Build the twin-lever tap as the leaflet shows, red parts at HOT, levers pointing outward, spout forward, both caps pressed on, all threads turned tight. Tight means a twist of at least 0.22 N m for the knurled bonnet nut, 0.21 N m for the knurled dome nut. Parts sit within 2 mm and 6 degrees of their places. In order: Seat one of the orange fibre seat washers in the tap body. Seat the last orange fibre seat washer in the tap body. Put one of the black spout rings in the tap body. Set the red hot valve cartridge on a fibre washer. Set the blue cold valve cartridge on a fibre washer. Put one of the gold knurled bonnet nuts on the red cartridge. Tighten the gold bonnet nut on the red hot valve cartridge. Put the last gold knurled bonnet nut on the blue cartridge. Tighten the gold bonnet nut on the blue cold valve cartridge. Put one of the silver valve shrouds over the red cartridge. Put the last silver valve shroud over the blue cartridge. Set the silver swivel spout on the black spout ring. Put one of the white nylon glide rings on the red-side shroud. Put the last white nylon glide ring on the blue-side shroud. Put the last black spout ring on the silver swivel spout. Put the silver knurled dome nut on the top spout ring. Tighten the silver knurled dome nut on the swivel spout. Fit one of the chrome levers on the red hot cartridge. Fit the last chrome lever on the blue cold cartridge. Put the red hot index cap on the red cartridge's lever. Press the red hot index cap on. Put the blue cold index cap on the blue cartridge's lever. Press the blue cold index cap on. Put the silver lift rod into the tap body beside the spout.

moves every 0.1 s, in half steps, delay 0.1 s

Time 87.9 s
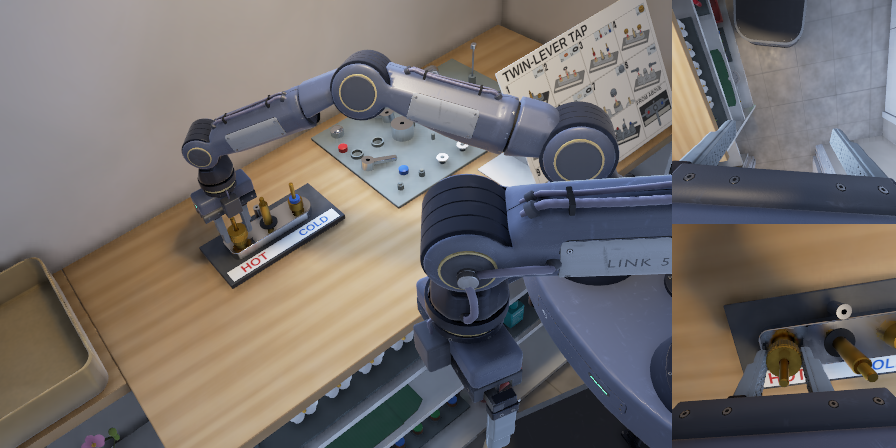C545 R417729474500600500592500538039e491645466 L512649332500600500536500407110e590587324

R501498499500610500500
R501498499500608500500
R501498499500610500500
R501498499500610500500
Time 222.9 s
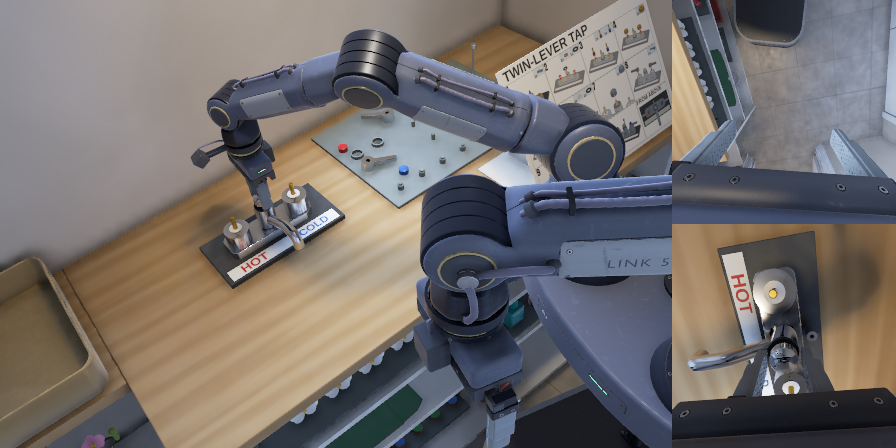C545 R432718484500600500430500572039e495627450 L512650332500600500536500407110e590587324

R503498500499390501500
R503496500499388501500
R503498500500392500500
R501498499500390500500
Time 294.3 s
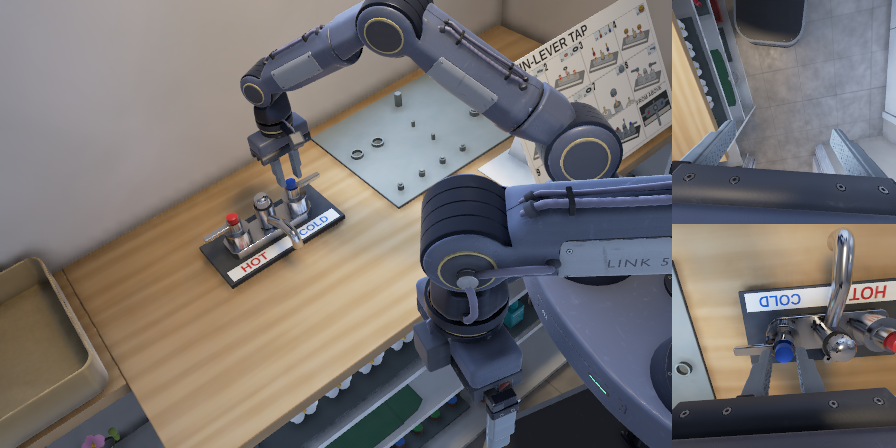C545 R446715495500600500420500440028e505615463 L512649332500600500536500407110e590587324

hold
R503498500500500500472
hold
hold
hold
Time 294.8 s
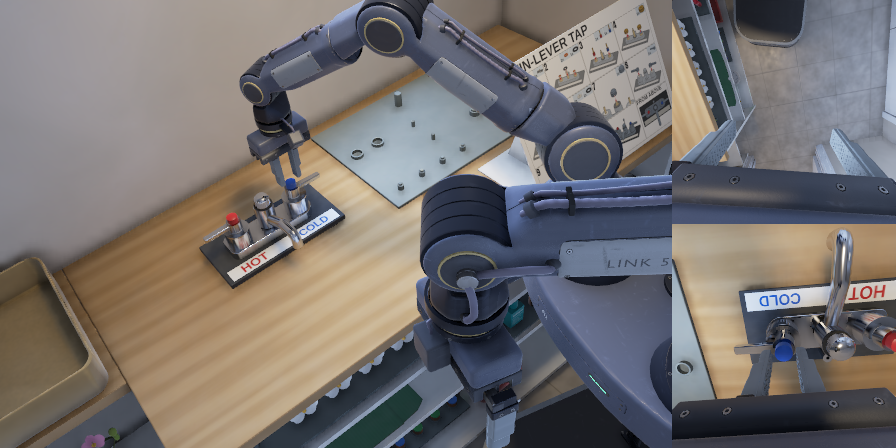C545 R446714495500600500420500440007e505615463 L512650332500600500536500407110e590587324

hold
hold
R504500498
R504504498
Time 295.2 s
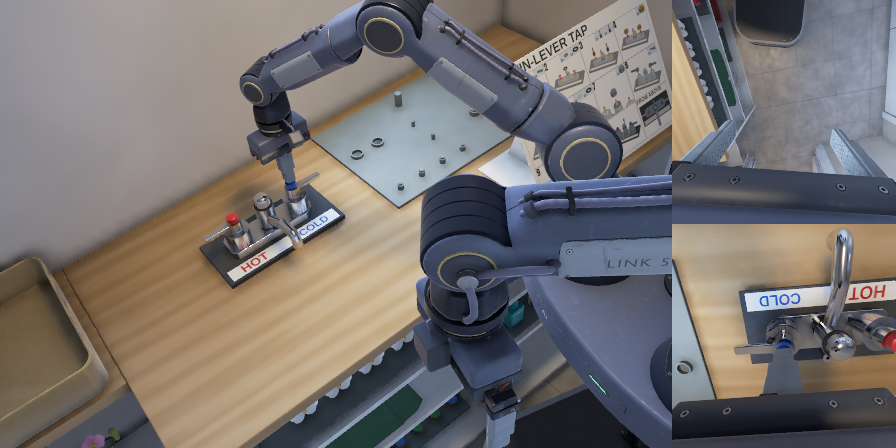C545 R446715495500600500420500440000e505615463 L512650332500600500536500407110e590587324

R501506499
R501506499
R501504499
hold
hold
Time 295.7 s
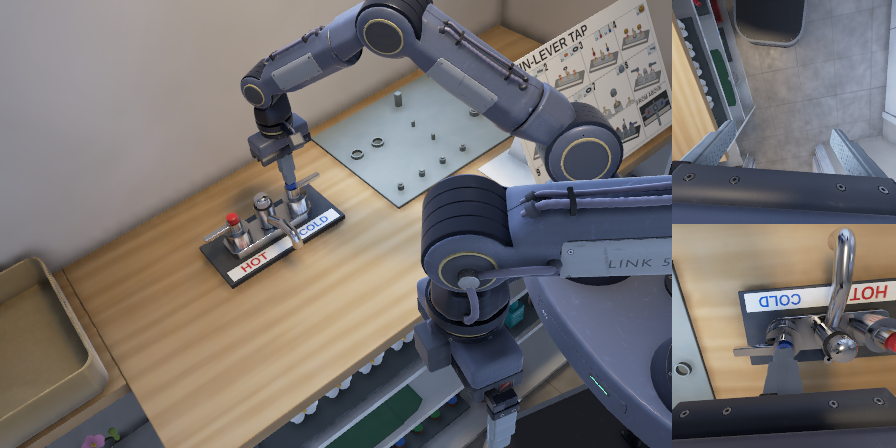C545 R446716494500600500420500440000e505616463 L512650332500600500536500407110e590587324

R503508500
R503512500
R503516500
R503520500
R503524500
R503526500
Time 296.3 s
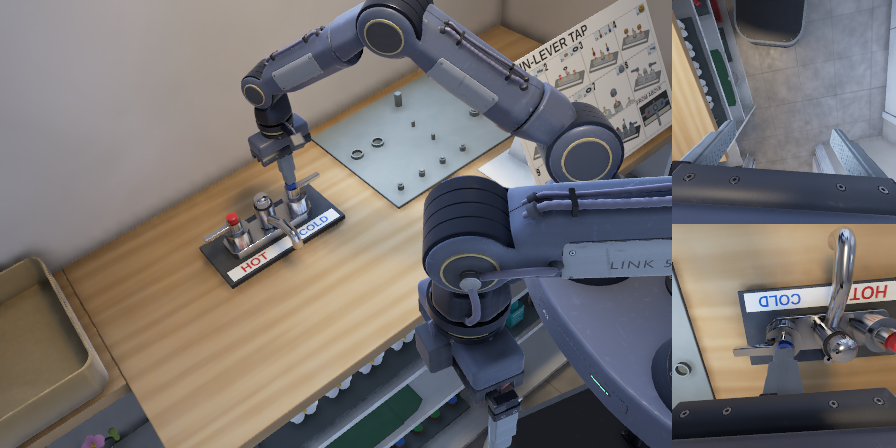C545 R446716494499600500420500440000e505616463 L512650332500600500536500407110e590587324

R503526500
hold
hold
R503508500
R506490503499500499532
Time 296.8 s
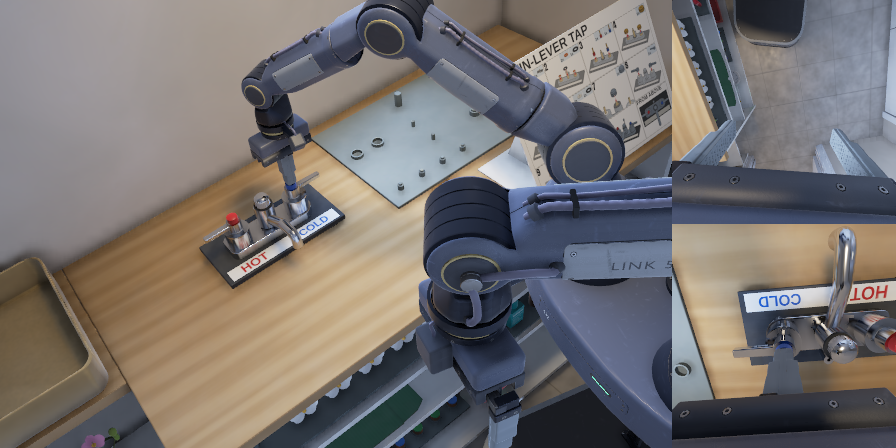C545 R446716494500600500420500440000e505616463 L512650332500600500536500407110e590587324

R520470516
R541454536500502500500
R561458555501504501500
R574470567500504500500
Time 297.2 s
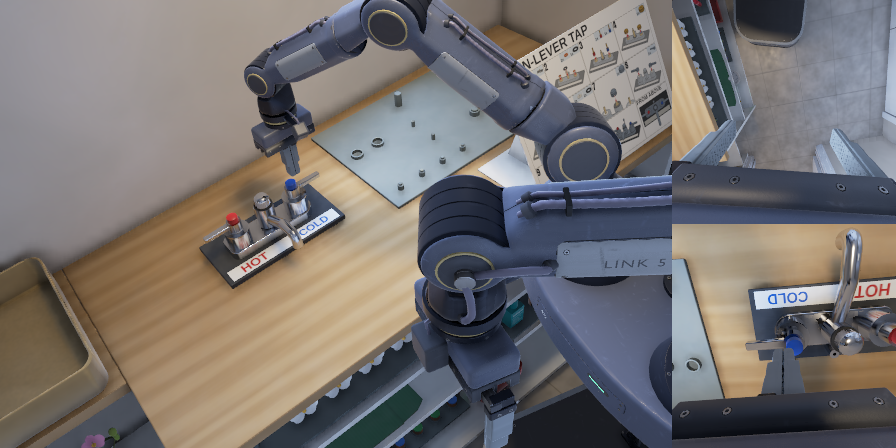C545 R451710500500600500419500441015e511610466 L512649332500600500536500407110e590587324

R580478573500504500500
R581482574500504500500
R579484571500504500500
R580486573500504500500
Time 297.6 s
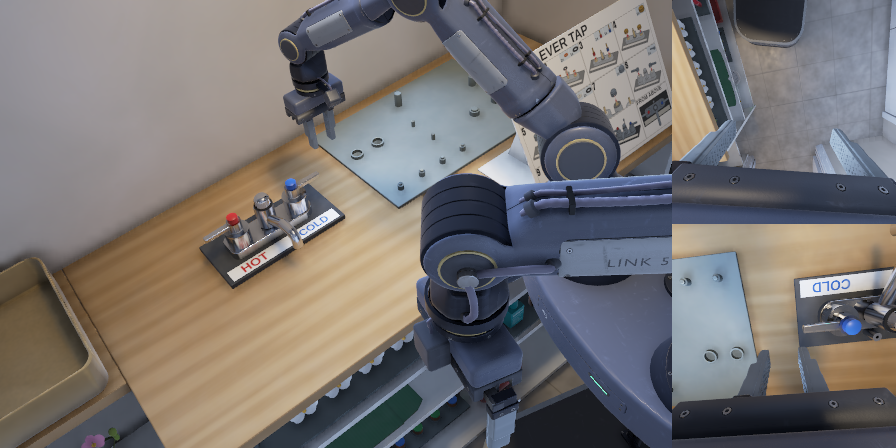C545 R470705517500600500417500444032e520605472 L512649332500600500536500407110e590587324

R581488574500504500500
R580490573
R581492574500504500500
R580492573500504500500
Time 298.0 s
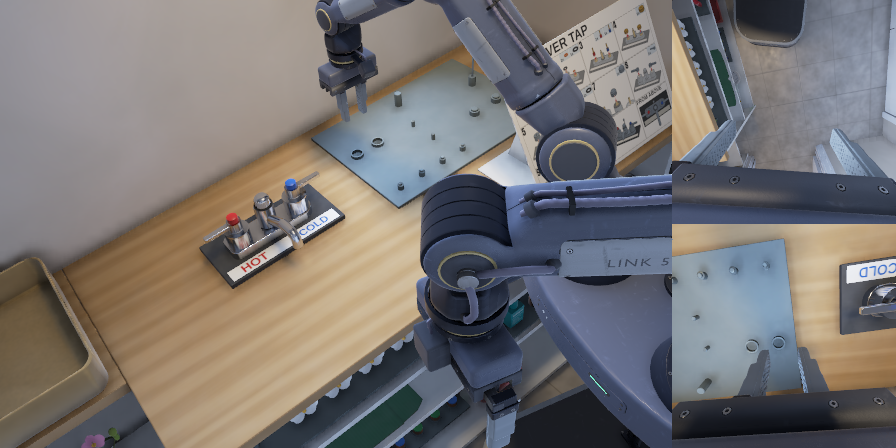C545 R485704532500600499416499445032e526604479 L512649332500600500536500407110e590587324

R580492573501504499500
R581492574501504499500
R580494573500504500500
R583496575500504500500
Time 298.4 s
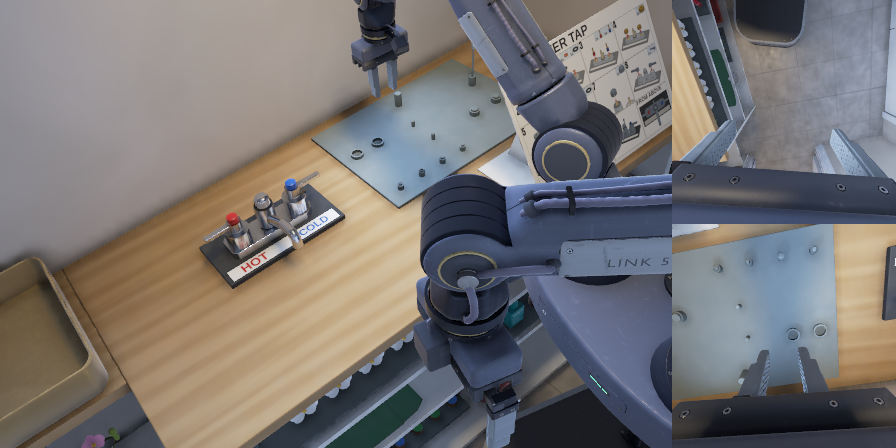C545 R502702548500600500415500448032e530606486 L512649332500600500536500407110e590587324

R583496575
R579496571501504501500
R580498573
R581500574500504500500
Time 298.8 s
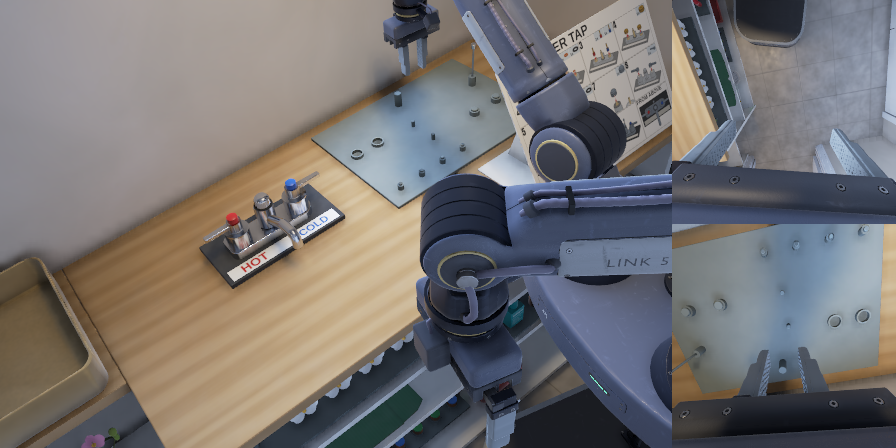C545 R519702564500600500413500451032e533612495 L512649332500600500536500407110e590587324

R581502574500504500500
R581502574500504500500
R579504571501504499500
R577508570
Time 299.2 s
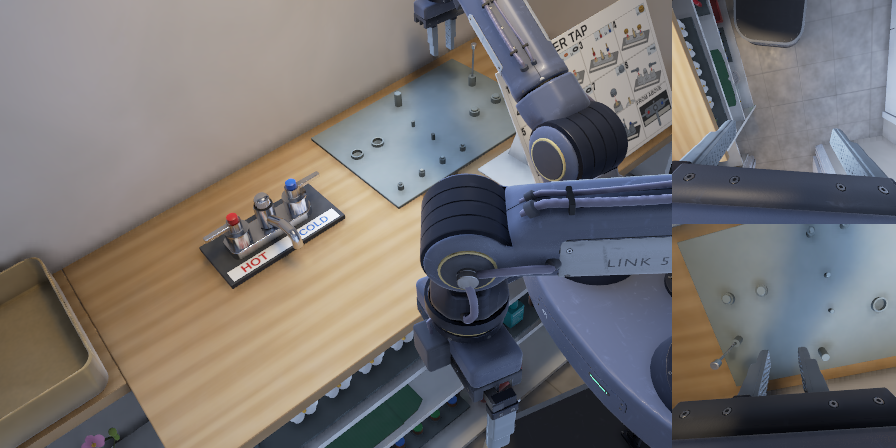C545 R538703582500600499412500453032e539622507 L512649332500600500536500407110e590587324

R571514564501504501500
R561516552
R543520535
R523520522
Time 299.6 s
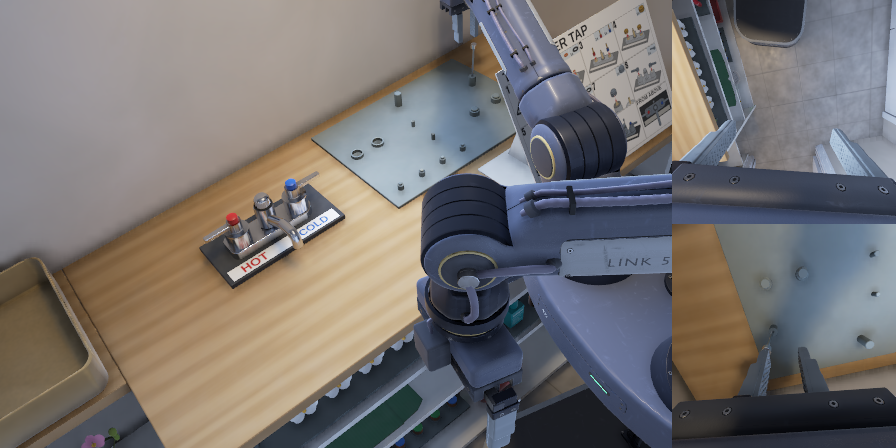C545 R551706594500600499411499455032e547634517 L512649332500600500536500407110e590587324

R512514511
hold
R503498497500502500500
hold
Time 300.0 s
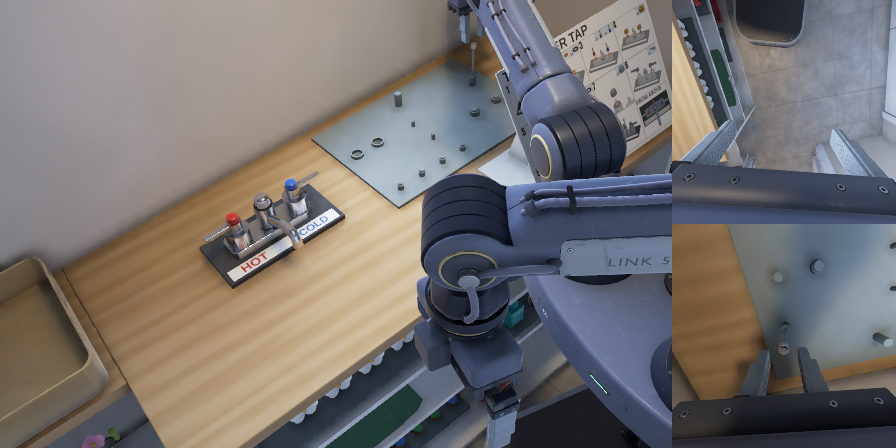C545 R552708595500600500411500455032e549637518 L512649332500600500536500407110e590587324

hold
hold
hold
R499514499
R497530497
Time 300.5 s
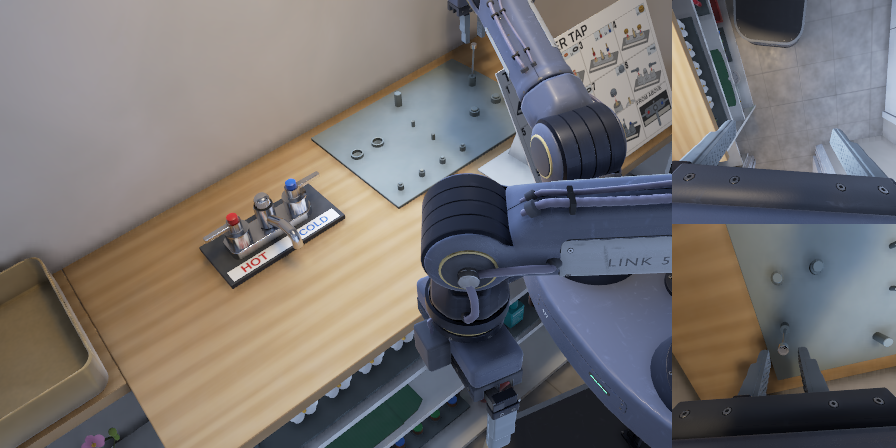C545 R552709595500600500410500455032e549637518 L512649332500600500536500407110e590587324

R500536497
R501530499
R501518499
hold
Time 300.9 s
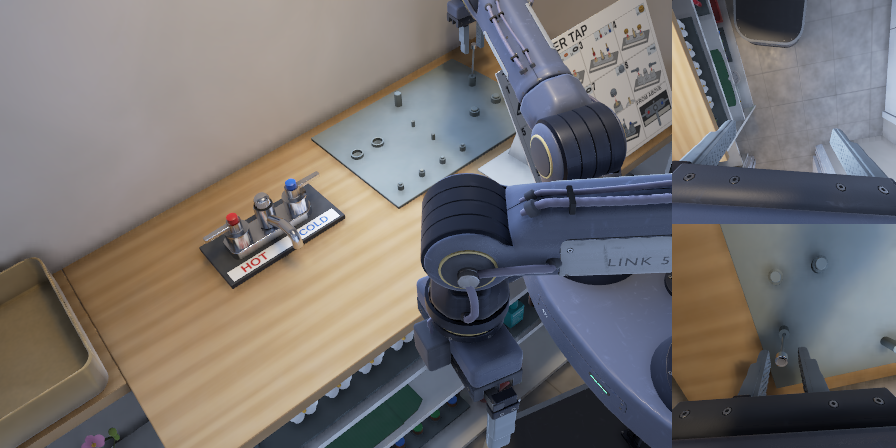C545 R551716595500600499410500455032e548640519 L512649332500600500536500407110e590587324

hold
R503498497501500499475
hold
hold
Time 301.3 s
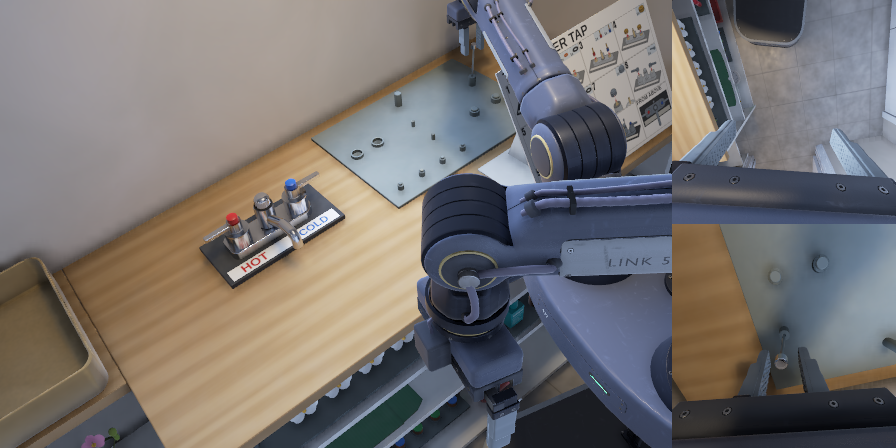C545 R552716595500600500410500455032e547639519 L512649332500600500536500407110e590587324

hold
hold
hold
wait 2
R501492499
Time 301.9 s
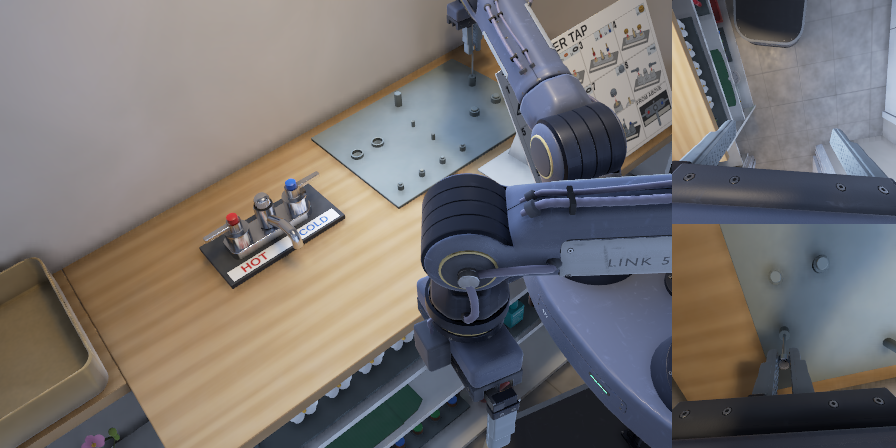C545 R552716595500600500410500455013e547639519 L512649332500600500536500407110e590587324

R501486499
R501474499
R501460499
R501440499
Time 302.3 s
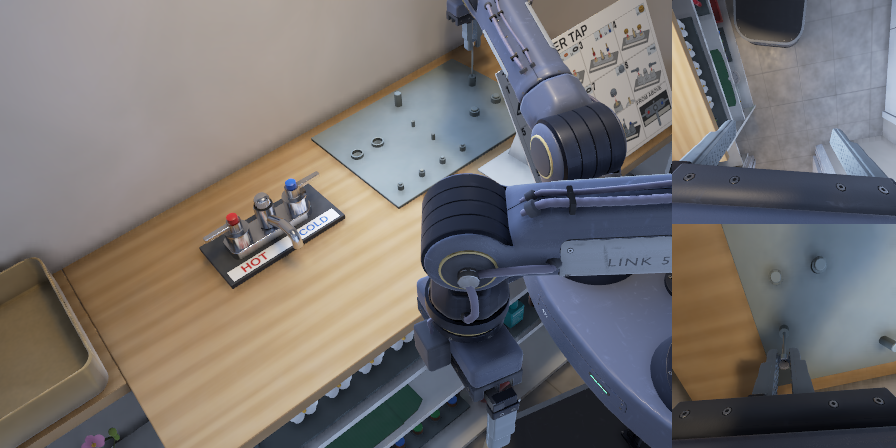C545 R551711595501600500410501455013e548637518 L512649332500600500536500407110e590587324

R497428494
R467434480499498501500
R434450462499496501500
R415468450500496500500e445452456
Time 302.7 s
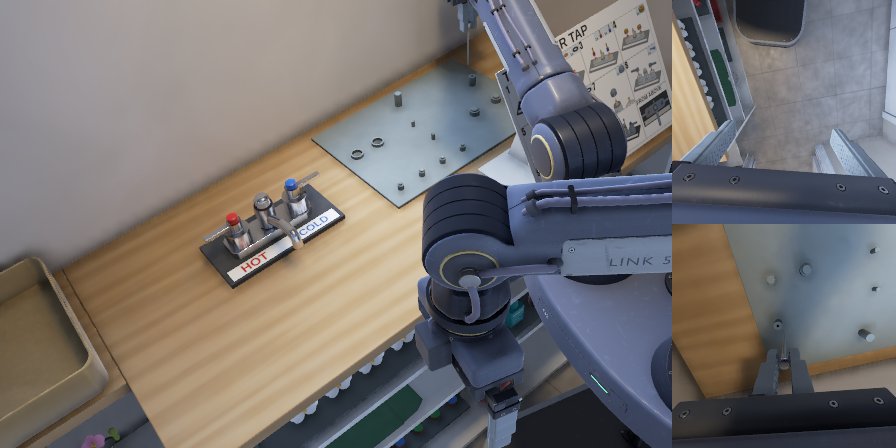C545 R544698591500600500411500454013e545629513 L512649332500600500536500407110e590587324

R412478445
R413488443500498500500
R415490442500496500500
R412490439500496500500
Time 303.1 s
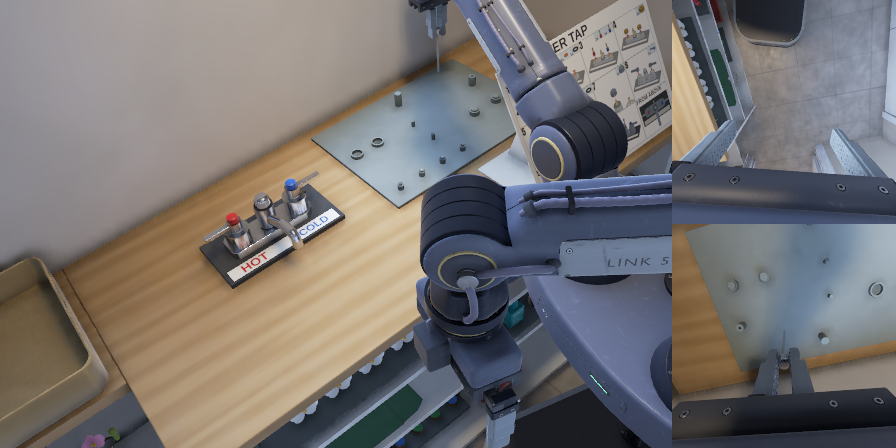C545 R525695579500600500412500452013e534620503 L512649332500600500536500407110e590587324

R413490440500496500500
R418494439
R417496436499496501500
R416494435
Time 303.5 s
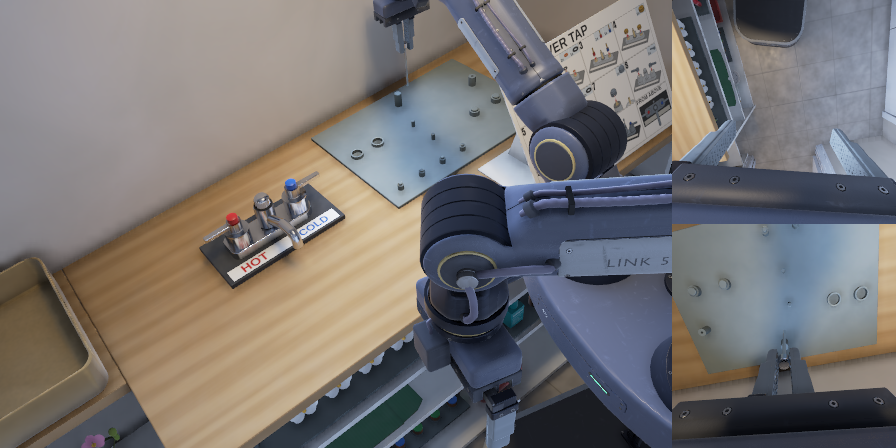C545 R504694564500600500414500450013e528614494 L512650332500600500536500407110e590587324

R419494435500498500500
R417496433500496500500
R420498433
R422498432499496501500
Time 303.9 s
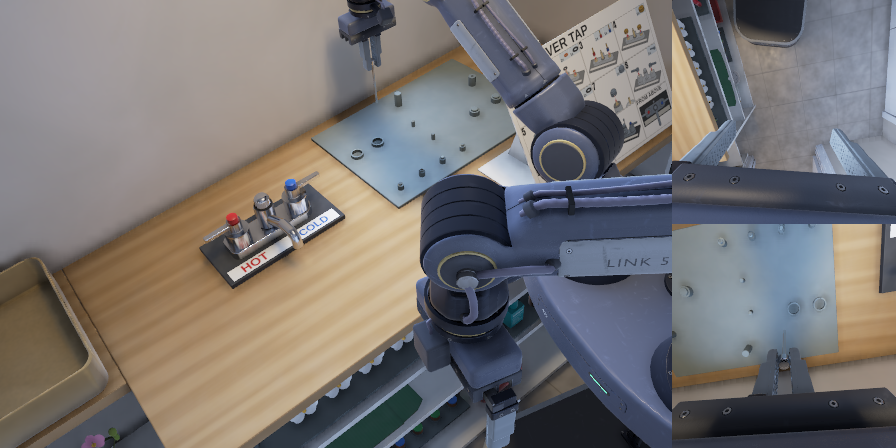C545 R488694552500600500415500448013e523611486 L512650332500600500536500407110e590587324

R423498430
R420500427499496501500
R424500429
R424500429500496500500
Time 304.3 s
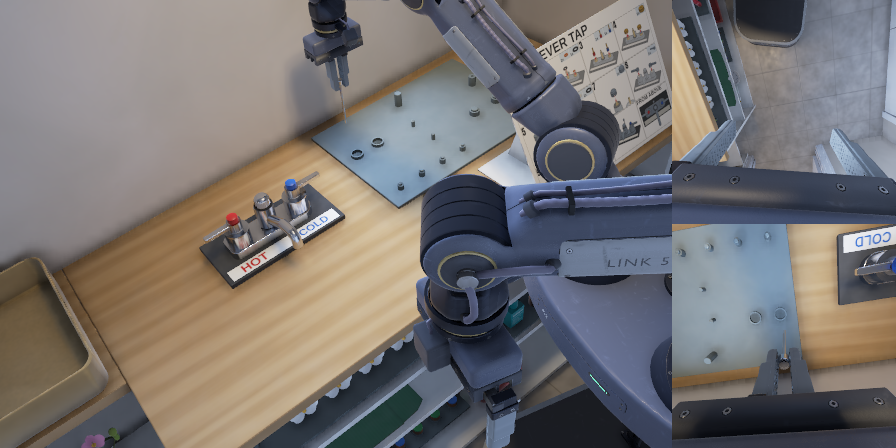C545 R468694535500600499416500446013e518611480 L512650332500600500536500407110e590587324

R426500427
R429502427501498501500
R427504423500496503500
R428506424
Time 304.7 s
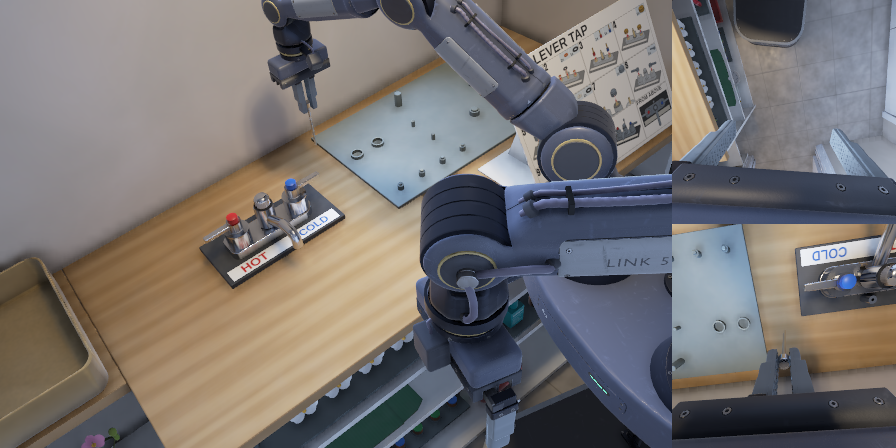C545 R452695519500600500417500444013e512613473 L512650332500600500536500407110e590587324

R430506423500496500500
R431508421
R434512421500496500500
R444514431
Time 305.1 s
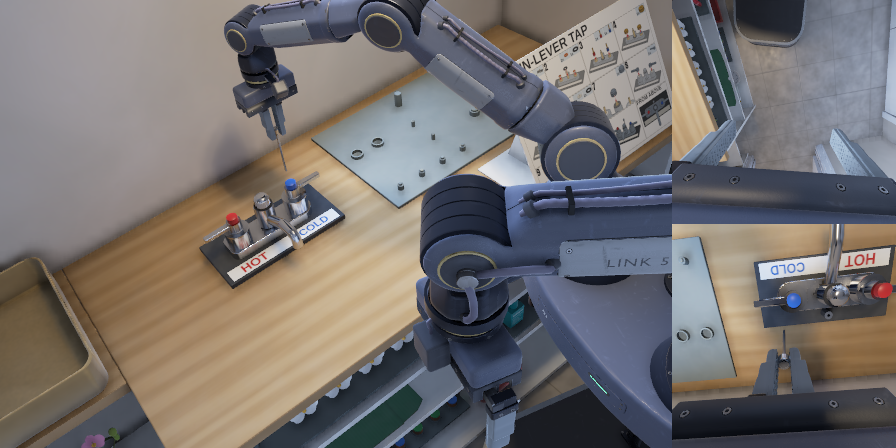C545 R439697504500600500419500442013e504618467 L512650332500600500536500407110e590587324

R456518442499498501500
R472520460
R482520475
R493510487
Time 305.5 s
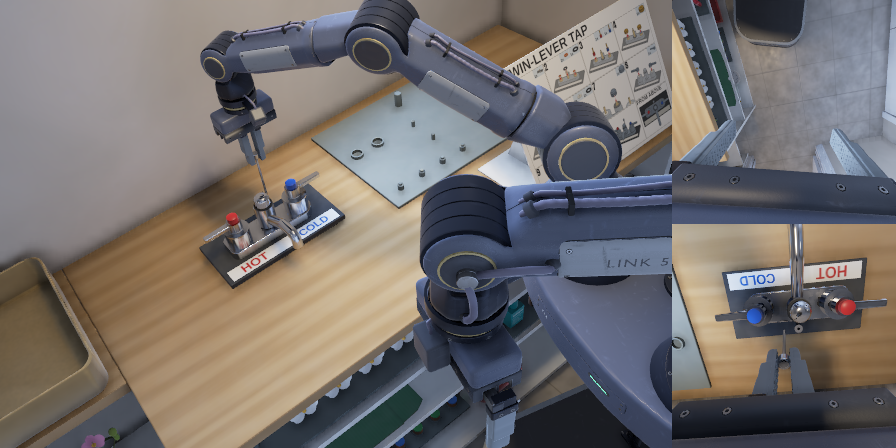C545 R431703495500600500419500441013e500623463 L512649332500600500536500407110e590587324

hold
hold
hold
R491498495
R481502491
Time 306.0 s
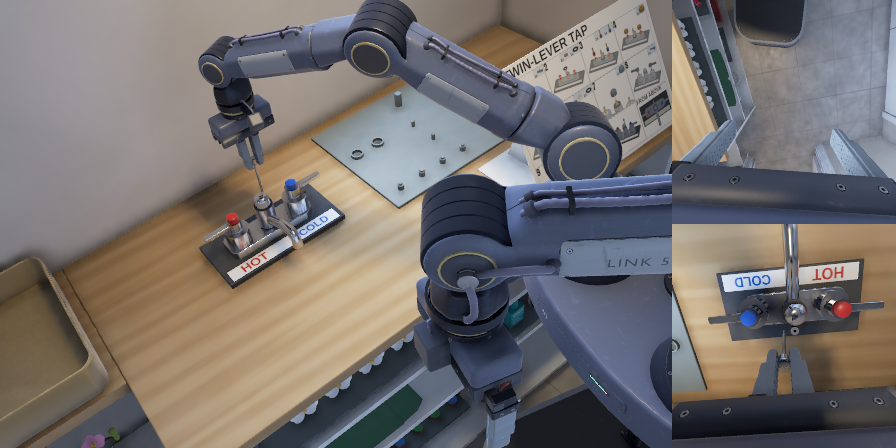C545 R430703495500600500419499441013e499624463 L512649332500600500536500407110e590587324

R480506489
R483506492
R491508495
R499510499
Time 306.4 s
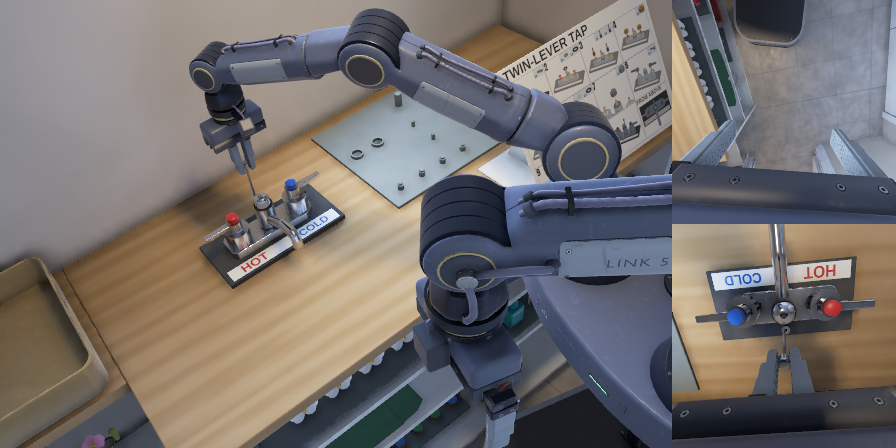C545 R426704493500600500419500441013e496629463 L512650332500600500536500407110e590587324

R503510500
R504508498
R504504498
hold
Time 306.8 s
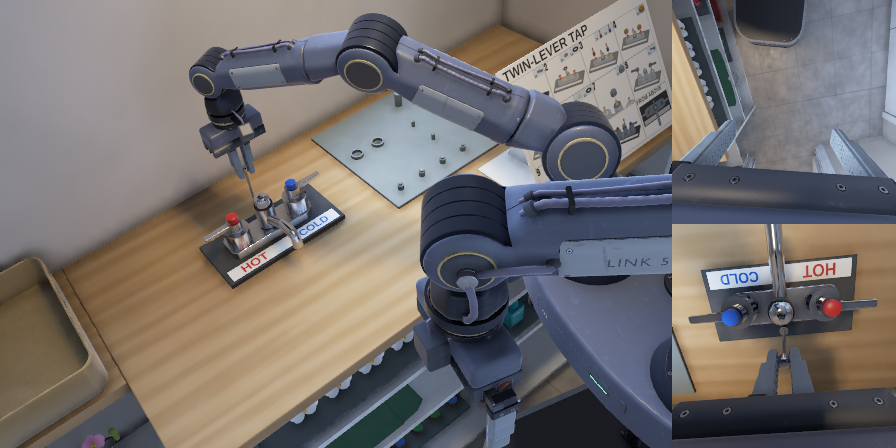C545 R426707493500600500419500441013e496629463 L512649332500600500536500407110e590587324

hold
R503508500
R503520500
R501528499
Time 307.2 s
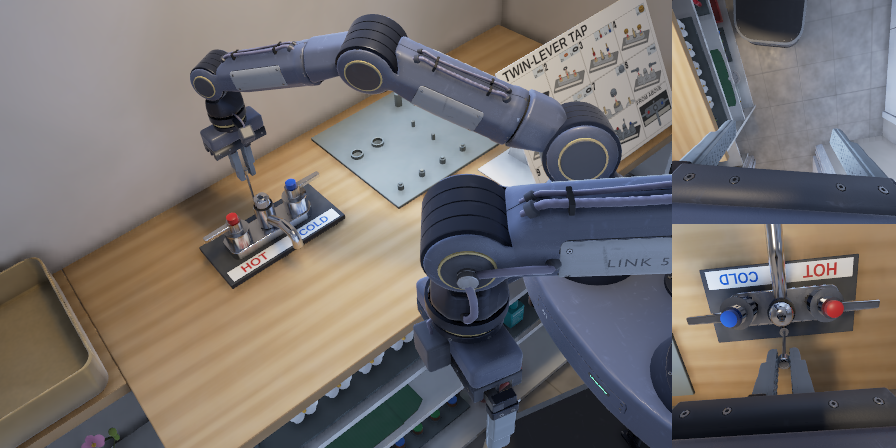C545 R426709493500600500419500441013e496630463 L512649332500600500536500407110e590587324

R501526499
R503522500
R503516500
R503506497
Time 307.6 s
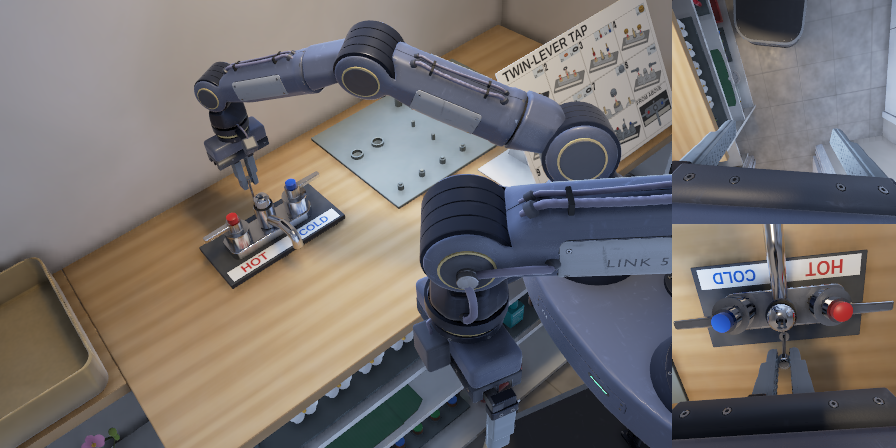C545 R425715493500600499419500441013e495633463 L512649332500600500536500407110e590587324

R503500497
hold
hold
R501498499500500500513
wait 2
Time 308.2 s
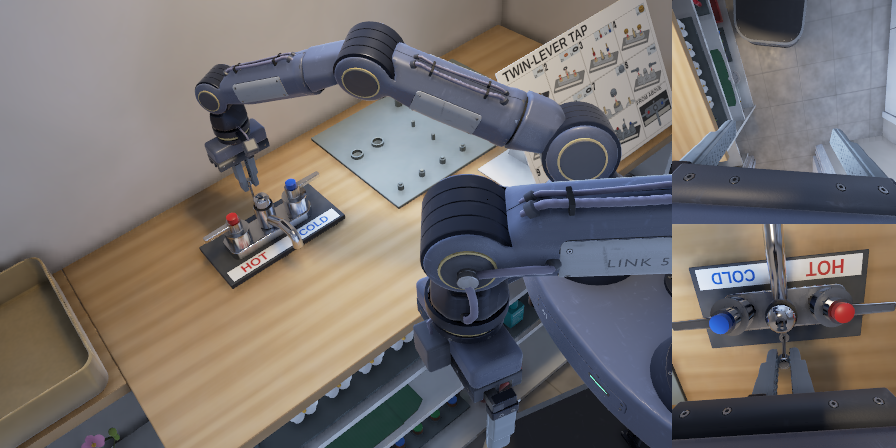C545 R425715493500600500419500441013e494633463 L512650332500600500536500407110e590587324

hold
hold
R503498500
R503488500
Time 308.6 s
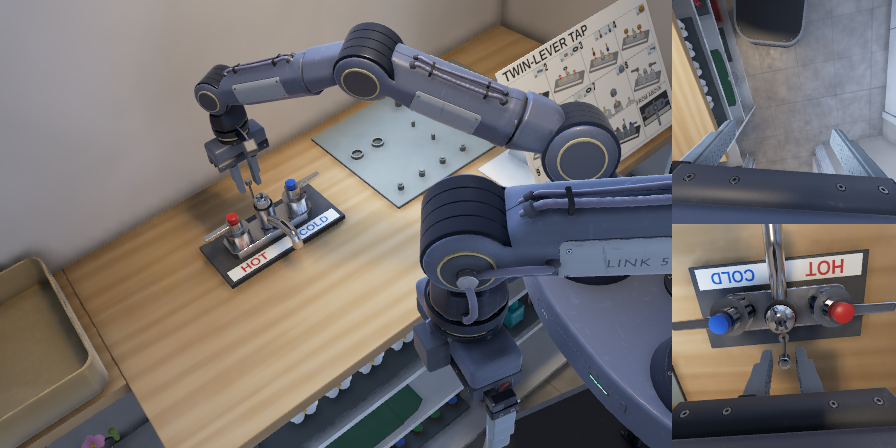C545 R425715493500600500419500441026e494633463 L512650332500600500536500407110e590587324

R503472500
R505454494500500500524e505484489
R512438487
R520426475
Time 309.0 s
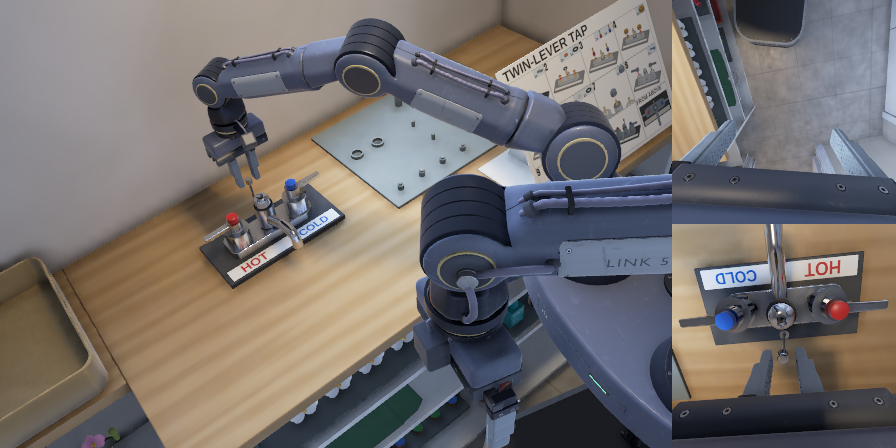C545 R426708492500600500419500441026e496629461 L512650332500600500536500407110e590587324

R531418461
R538426451
R538438451
R533458459
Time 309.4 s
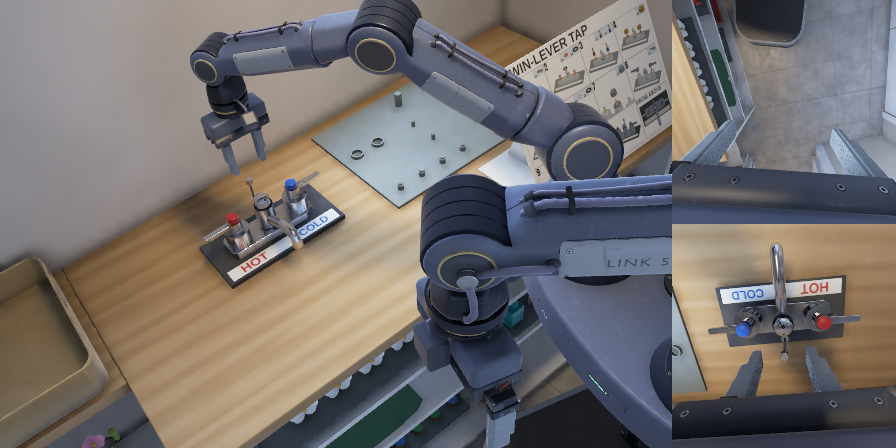C545 R433691483500600500419500441050e505614456 L512649332500600500536500407110e590587324

R523482470
R515498481
R508500491
hold
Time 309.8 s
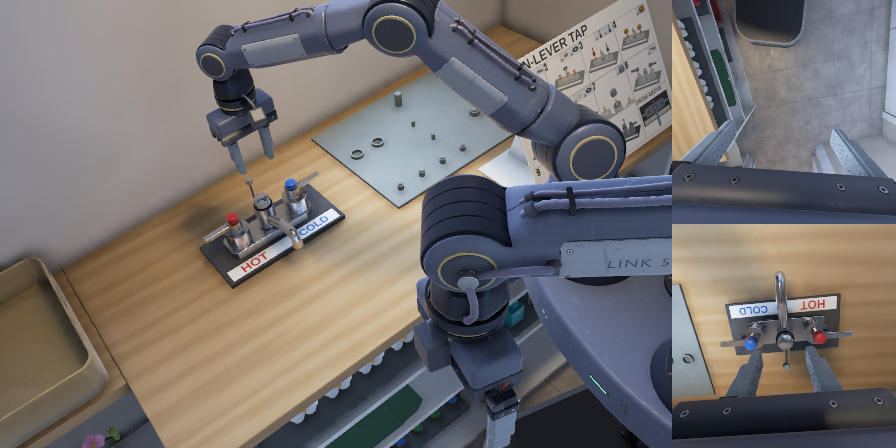C545 R436689478500600500419500441050e508610454 L512650332500600500536500407110e590587324

R503498500
hold
hold
hold
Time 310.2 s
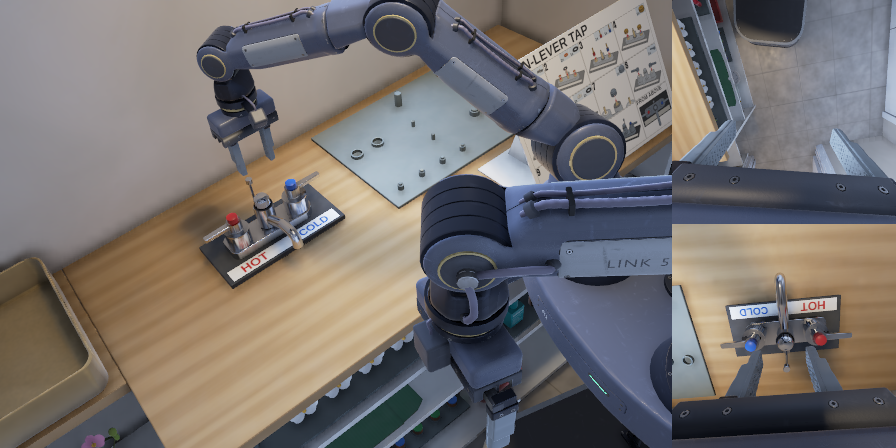C545 R436689478500600500419500441050e508610454 L512650332500600500536500407110e590587324

hold
hold
hold
hold
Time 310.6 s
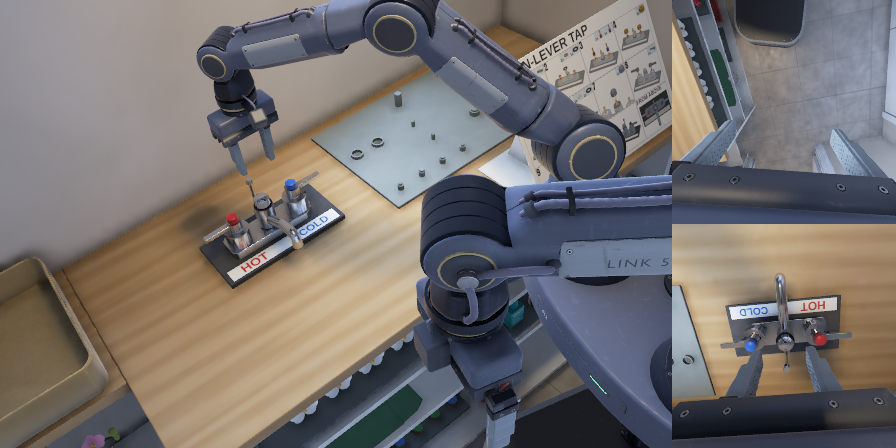C545 R436689478500600500419500441050e508610454 L512650332500600500536500407110e590587324

done
